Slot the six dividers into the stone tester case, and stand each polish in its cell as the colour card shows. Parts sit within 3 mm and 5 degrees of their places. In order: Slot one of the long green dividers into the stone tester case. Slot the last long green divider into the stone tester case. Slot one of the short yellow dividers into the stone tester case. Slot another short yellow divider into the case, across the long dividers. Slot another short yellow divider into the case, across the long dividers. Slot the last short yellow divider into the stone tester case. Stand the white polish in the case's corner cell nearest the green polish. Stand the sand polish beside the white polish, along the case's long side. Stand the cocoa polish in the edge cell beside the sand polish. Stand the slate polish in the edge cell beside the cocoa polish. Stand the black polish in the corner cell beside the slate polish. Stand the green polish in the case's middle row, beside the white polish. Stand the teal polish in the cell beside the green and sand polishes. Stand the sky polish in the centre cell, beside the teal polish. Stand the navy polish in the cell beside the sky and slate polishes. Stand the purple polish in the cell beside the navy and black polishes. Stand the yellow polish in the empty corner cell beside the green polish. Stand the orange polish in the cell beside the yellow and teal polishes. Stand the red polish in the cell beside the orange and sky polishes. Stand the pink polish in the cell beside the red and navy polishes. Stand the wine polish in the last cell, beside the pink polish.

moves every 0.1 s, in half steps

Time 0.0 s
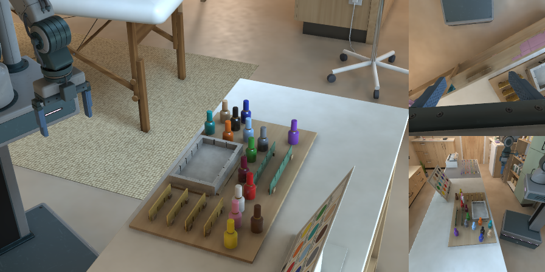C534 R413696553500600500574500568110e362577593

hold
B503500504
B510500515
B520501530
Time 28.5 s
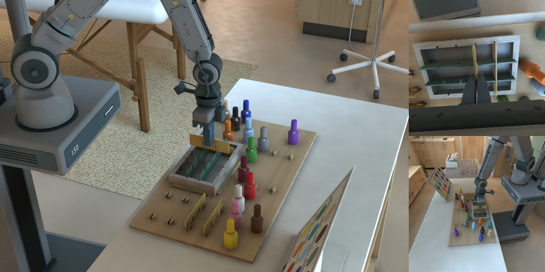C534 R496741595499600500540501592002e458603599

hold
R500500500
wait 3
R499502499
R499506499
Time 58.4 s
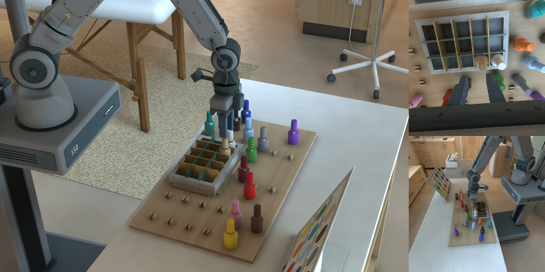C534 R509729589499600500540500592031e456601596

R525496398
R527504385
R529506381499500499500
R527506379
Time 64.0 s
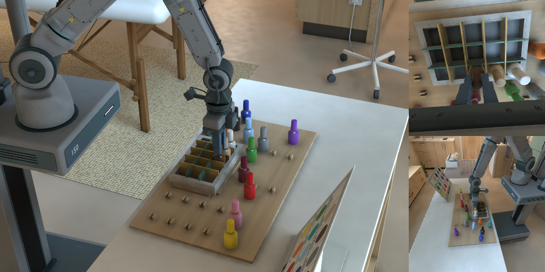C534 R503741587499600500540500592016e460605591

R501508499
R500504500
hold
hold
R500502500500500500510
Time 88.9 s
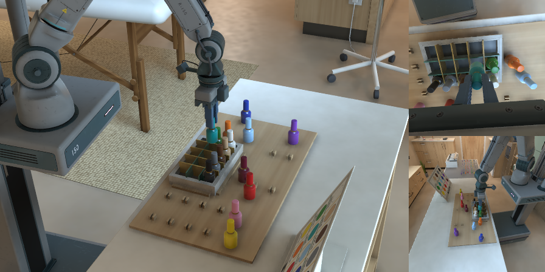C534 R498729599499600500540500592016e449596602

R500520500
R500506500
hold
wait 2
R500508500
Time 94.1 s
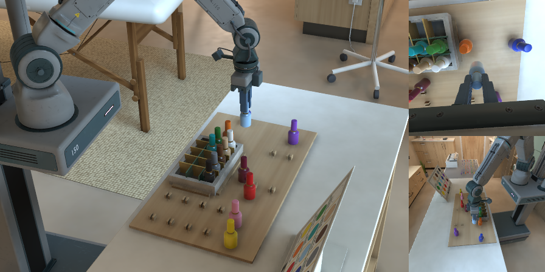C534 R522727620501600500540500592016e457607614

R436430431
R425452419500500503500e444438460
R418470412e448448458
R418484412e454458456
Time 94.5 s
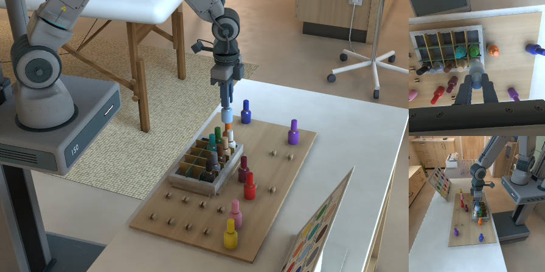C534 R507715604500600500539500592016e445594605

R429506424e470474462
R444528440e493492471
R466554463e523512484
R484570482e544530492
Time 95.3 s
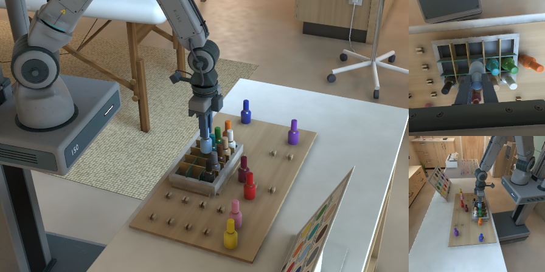C534 R494730590500600500539500592016e450596598

R500500500
hold
hold
hold
R501508499
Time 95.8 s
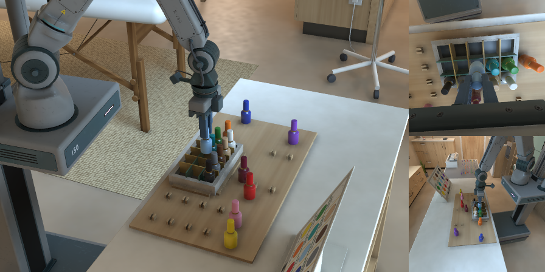C534 R494730590500600500539500592016e450596598

R501520499
R501536499
R501548499
R500544500
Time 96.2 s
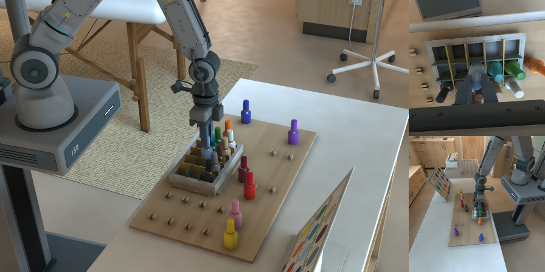C534 R495739590499600500539500592016e455600597

R500532500
R500518500
R500510500500500500511
hold
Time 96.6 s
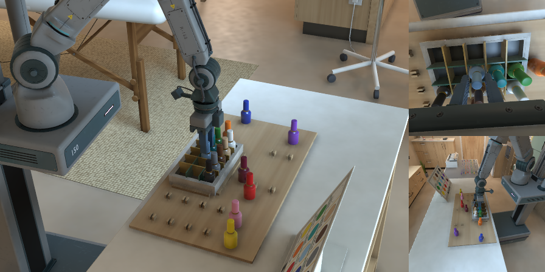C534 R495742590499600500540500592027e458603597

R500502500
hold
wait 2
R500482500
R500462500
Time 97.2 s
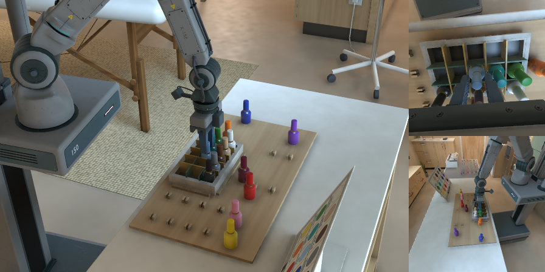C534 R495741590499600500539500592027e457603597

R503442506
R508436517500500500505
R524454546
R540480575
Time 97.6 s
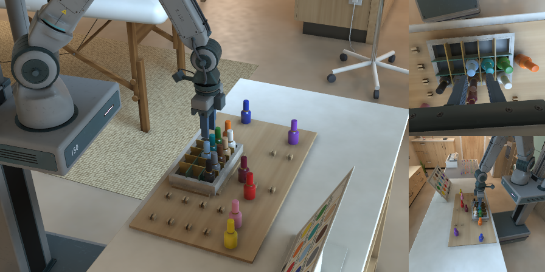C534 R497729595500600500539500592032e450597600

R551500600
R557504611
R558506615
R558508615501500499500
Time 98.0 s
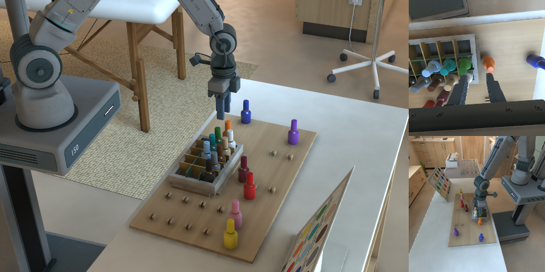C534 R508730617499600499539501592032e453603613

R558508615
R558508613e516552564
R553512604
R545518589
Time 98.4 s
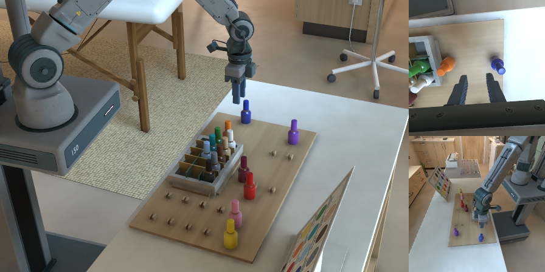C534 R520732641499600500539501592032e457614626

R532520558
R519520532
R507512513
hold
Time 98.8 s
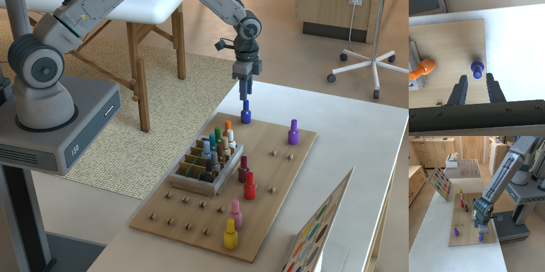C534 R524736649500600500539500592032e459621631

hold
hold
hold
hold
R501516499
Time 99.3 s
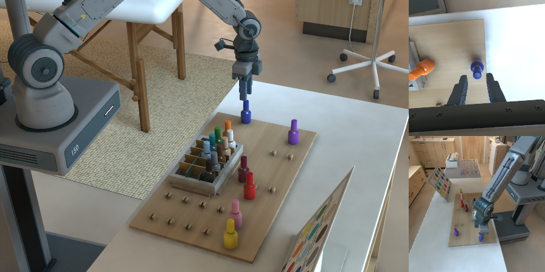C534 R524736649500600500539500592032e459620631

R501532499
R501542499
R501538501
R500528500
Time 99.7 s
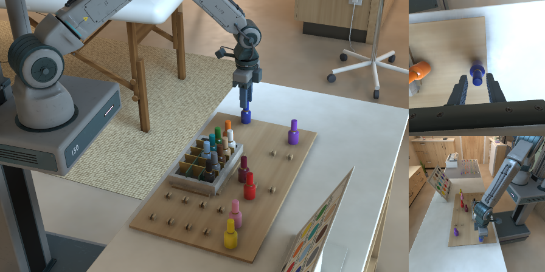C534 R524743649500600500539500592032e462625632

R500514500500500500468
R499506499
hold
hold
R500498500
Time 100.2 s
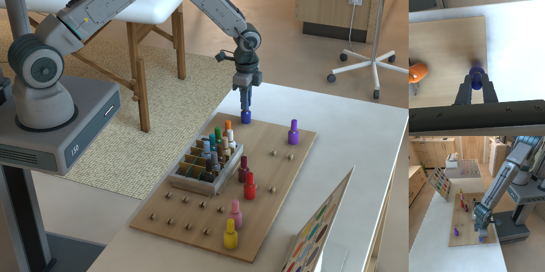C534 R525745649500600500539500592016e463626632

R500484497
R499462496
R492430483
R483408467
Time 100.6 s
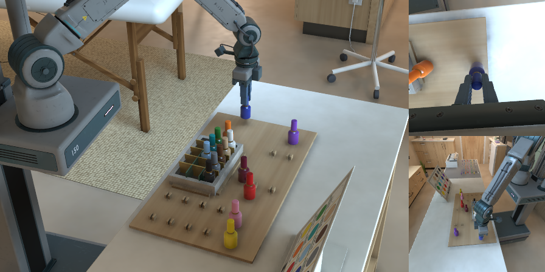C534 R524738648500600500539500592016e460621630

R468408439
R458424416
R449448400
R445468390
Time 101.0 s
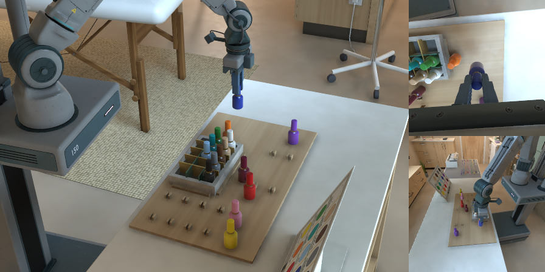C534 R516722632500600500539500592016e451604620

R441478386
R441482386
R441482386
R442482387
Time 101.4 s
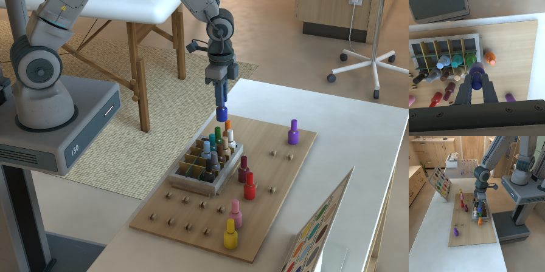C534 R504718608500600500539500592016e444594607

R442482387
R445486393
R457502412e487486466
R467522435
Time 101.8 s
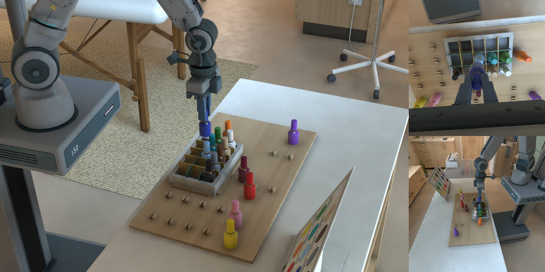C534 R493715586500600501539499592016e438588596

R482552465
R493572487
R500566497
R500542500
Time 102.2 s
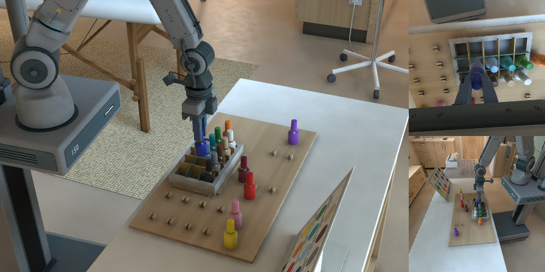C534 R491728582499600500539500592016e447594594

R500518500500500500500
hold
hold
hold
hold
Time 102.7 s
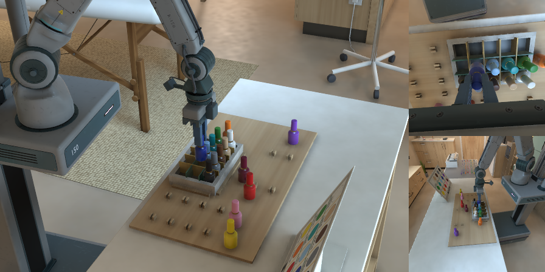C534 R491730582499600500539500592016e449595593

R500510500
R500520500
R501536499
R500546500
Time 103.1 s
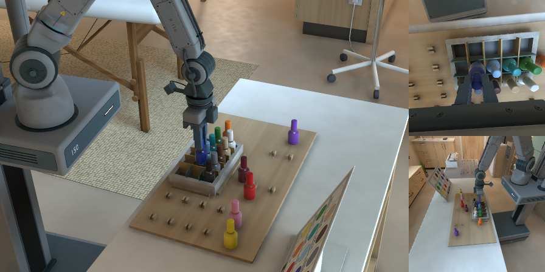C534 R491734582499600500539500592016e452597593

R500544500
R500532500
R500518500
R500510500500500500510
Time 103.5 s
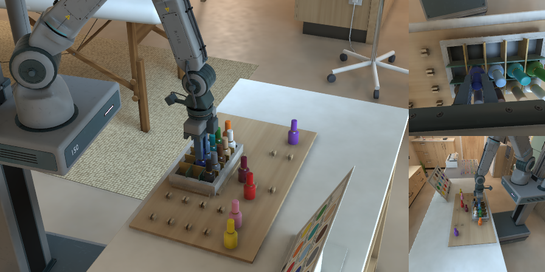C534 R491742582499600500539500592016e457602592

hold
hold
hold
R500484500
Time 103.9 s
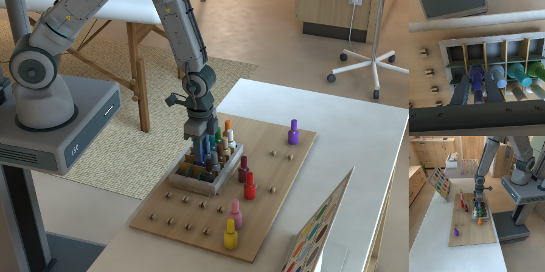C534 R491742582499600500539500592026e458602591

R500464500
R503444503
R514436509500500500506
R544452524
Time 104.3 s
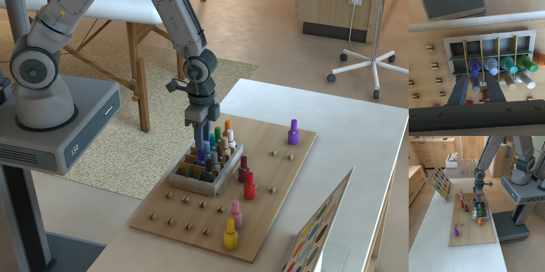C534 R493730583499600500540500592032e451596594

R573478541
R596498553
R607504559
R609506562
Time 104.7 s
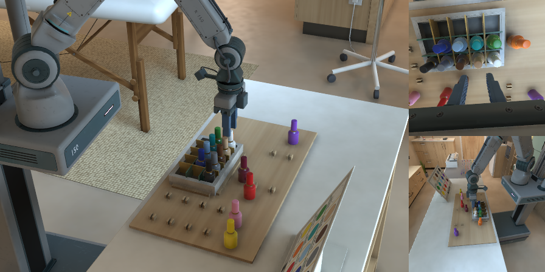C534 R513729594499600500540501592032e456602601

R611506564
R611506564500500497500
R611506561
R611506561
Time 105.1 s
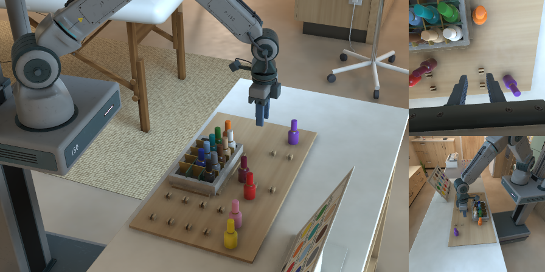C534 R537731608499600500540501592032e466616608

R610508559
R598512556
R583516548
R557520532
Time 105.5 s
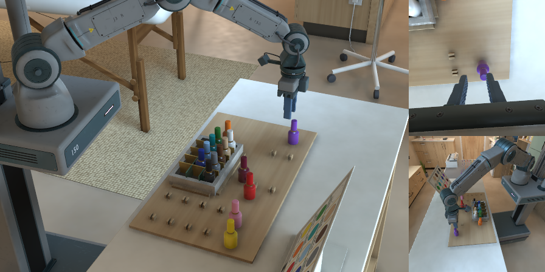C534 R556733619499600500540501592032e476635612

R533520515
R515512505
hold
hold
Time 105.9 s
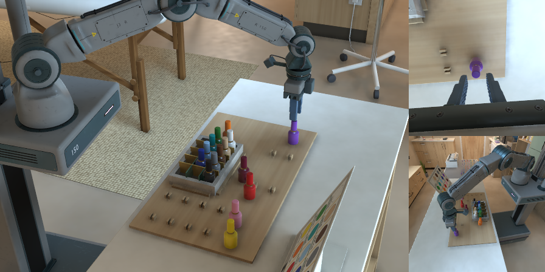C534 R559736620500600500540500592032e478642612

hold
hold
hold
R497516500
R496532498
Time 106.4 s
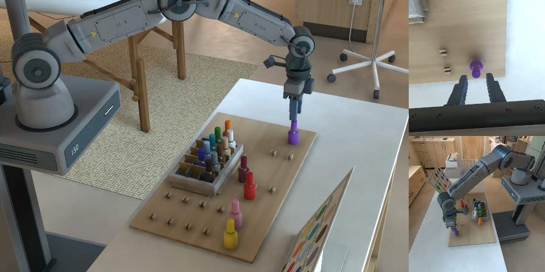C534 R558737620500600500540500592032e478643612

R496542498
R500538500
R500528500
R500516500501500499468
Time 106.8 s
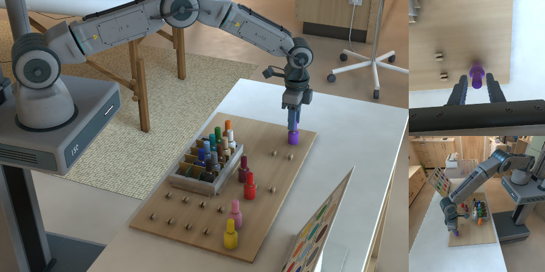C534 R558745620500600500540500592032e480647612

hold
R500500500500500500500
hold
R500496500
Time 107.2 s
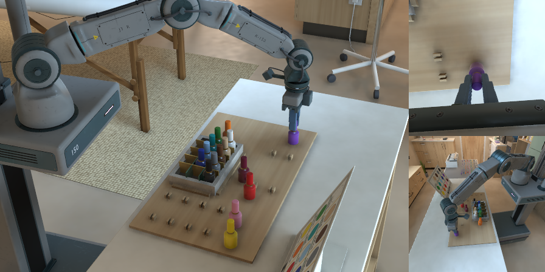C534 R558745620500600500540500592016e480647612

R497480497
R492460494
R474432483e476428503
R450414467
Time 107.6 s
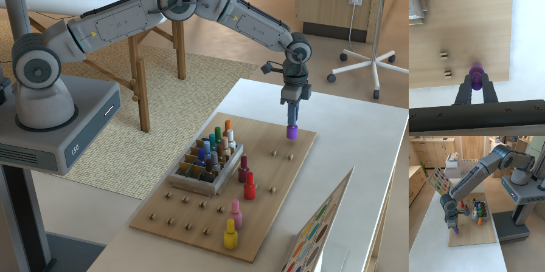C534 R556738619500600500540500592016e477639612

R424416450
R405436438
R395456431
R390466428
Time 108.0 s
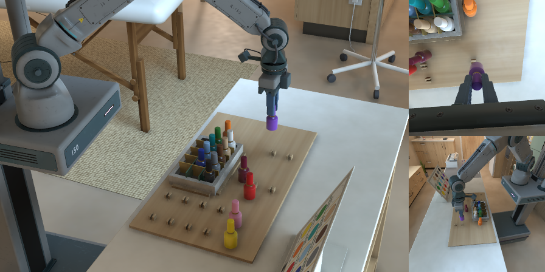C534 R538724607501600500540499592016e465614608

R388470426
R388470426
R388472426
R388472426500500503500
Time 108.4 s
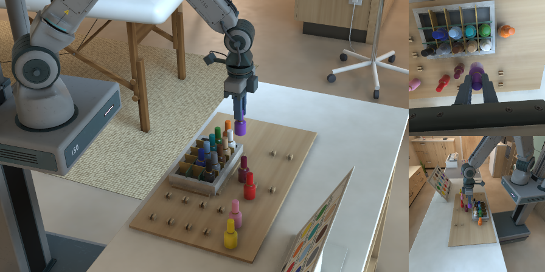C534 R515717591501600500540499592016e451598600

R390472428
R394476429
R408496438
R428524452
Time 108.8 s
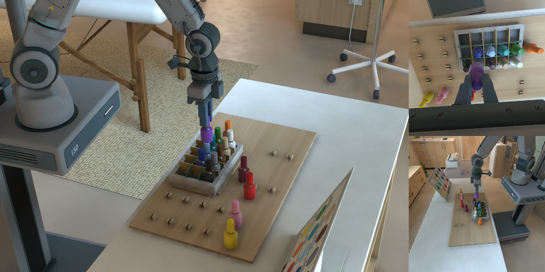C534 R493713577500600501540499592016e438587592

R457560471
R481582488
R493574495
R499548499
